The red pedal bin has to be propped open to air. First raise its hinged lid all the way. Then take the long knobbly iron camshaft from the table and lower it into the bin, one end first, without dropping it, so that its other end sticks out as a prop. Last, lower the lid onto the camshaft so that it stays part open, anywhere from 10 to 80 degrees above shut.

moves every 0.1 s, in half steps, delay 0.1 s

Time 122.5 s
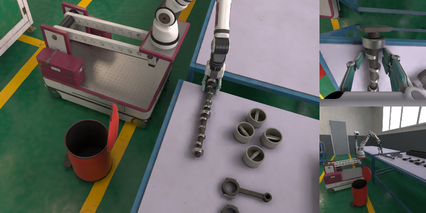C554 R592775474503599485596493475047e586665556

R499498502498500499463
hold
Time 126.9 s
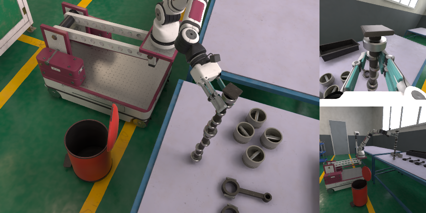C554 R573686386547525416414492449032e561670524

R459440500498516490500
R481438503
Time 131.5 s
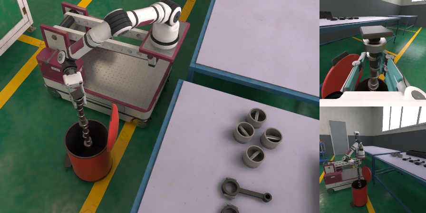C554 R438791453536522409407500463032e479717509

R499610502
R500612504e475596503
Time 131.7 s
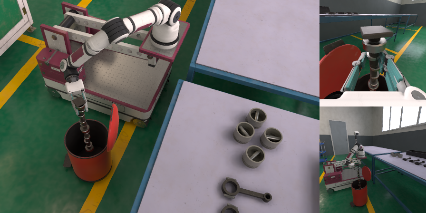C554 R438804453536522409407500463032e476727509

R500608504e478600506
R500600504e483594510
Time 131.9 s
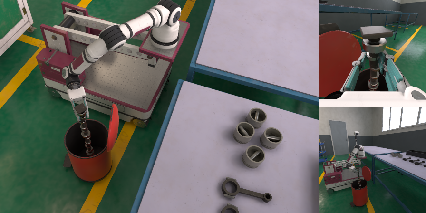C554 R438818453536522409407500463032e473738509

R499586502
R499570502
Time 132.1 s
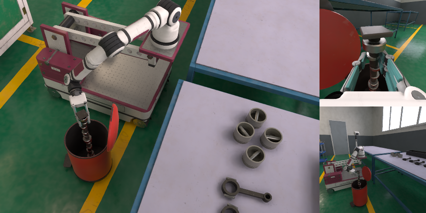C554 R438831453536522409407500463032e471749510

R499552502
R499536502
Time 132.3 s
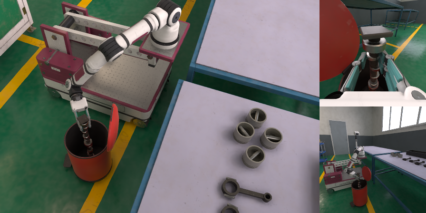C554 R438840453536522409407500463032e470757512

R498524504
R499506502
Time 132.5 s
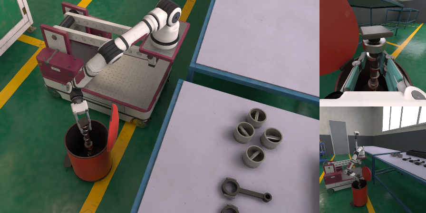C554 R438845453536522409407500464032e469762513

hold
R499490502
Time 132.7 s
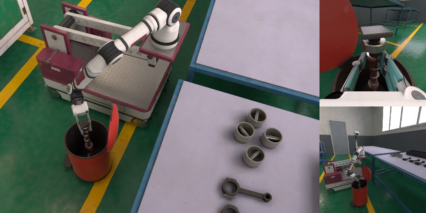C554 R438848454535522409407500464032e469764514

R499490502
hold
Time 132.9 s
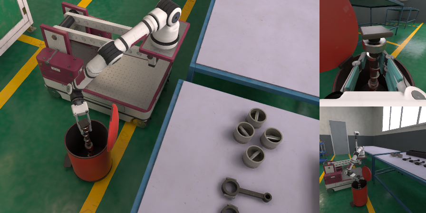C554 R438848454535522409407500464032e469764514

R499488502494500498500
R499496502
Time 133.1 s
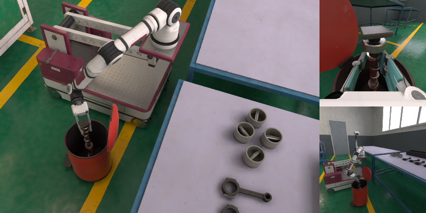C554 R438848454535522409407500464032e469764514

R498510504e501522507
R493516512494500498500e498532514
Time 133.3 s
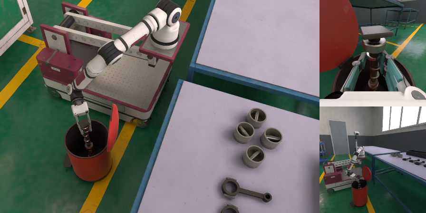C554 R438849453536521409407500464032e468765515

R486514523491500496500
R479506535489500495500
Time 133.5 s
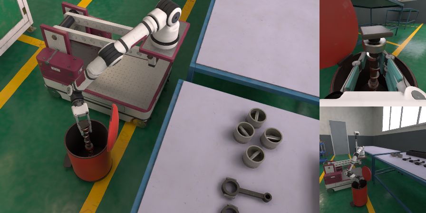C554 R438852454536521409407500463032e468769516

R477510545489500495500
R475512550489502495500
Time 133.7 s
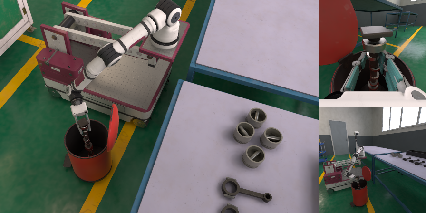C554 R435852458537515408407501463032e466773520

R475516550492502494500
R475518550492500494500
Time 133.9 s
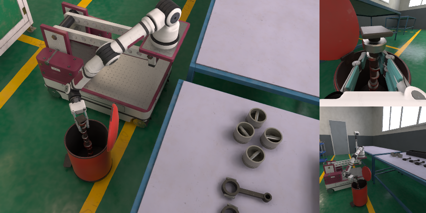C554 R432853463537509408407502463032e463778526

R478520549492500494500
R481520542493502497500e489542558
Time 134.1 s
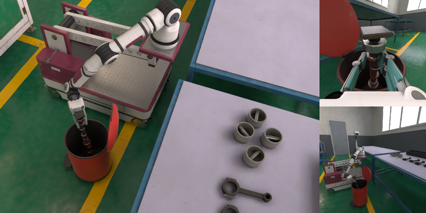C554 R429854468537504407407503463032e461784532

R485518531496502498500e494540547
R488516523498500499500
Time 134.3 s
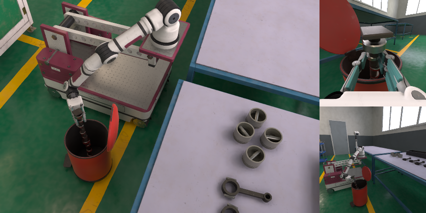C554 R427855472537500407407503463032e460789539

R492516518498500499500
R495520511502502501530
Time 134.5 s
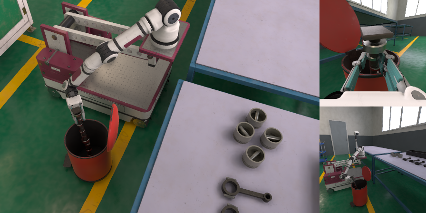C554 R425856476538497407407504462032e460793544

R500516506
hold
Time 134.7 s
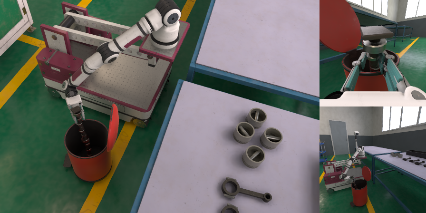C554 R425857477538495408408504462032e461796547

hold
R500502500
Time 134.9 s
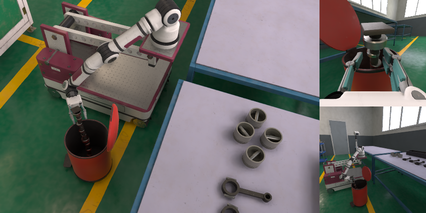C554 R425858477537497407407504463063e461796547

hold
hold
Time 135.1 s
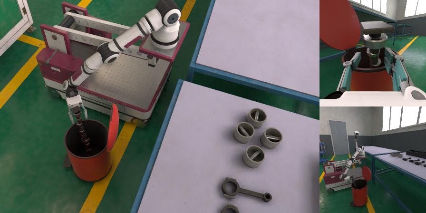C554 R424859477537498407407504463062e461796547

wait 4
R502498501
hold
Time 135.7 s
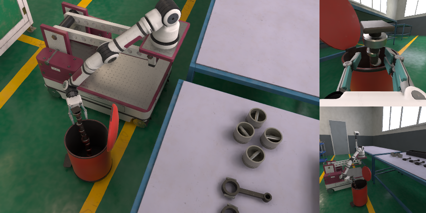C554 R425859477537498407407504463062e461796547

hold
hold
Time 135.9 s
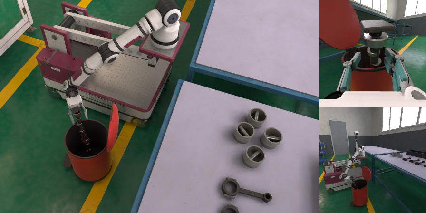C554 R425859477537498407407504463062e461796546

R497496514510500502500
R490496528519500506500
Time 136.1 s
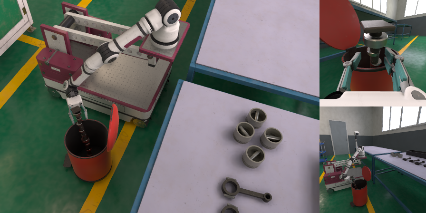C554 R425859477537498407407504463062e461796546

R480490548531498513500
R474484567541496517500
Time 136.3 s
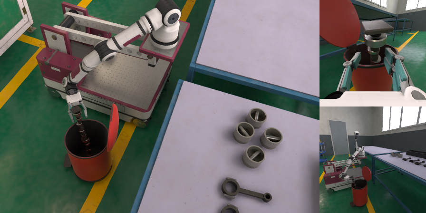C554 R423859482537508407407505464062e458789543

R471458570545496516500
R474434563545496512497
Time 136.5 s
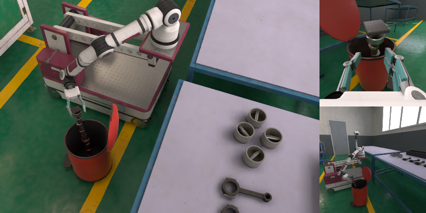C554 R420857490536526410407504464062e455778539

R484406539541498506500e517372433
R493388517536500502496e533372431
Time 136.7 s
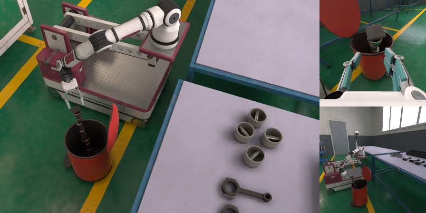C554 R418849496535541416407507464059e455764533

R498378504534500501500e541376437
R499378502533502503500e549384444
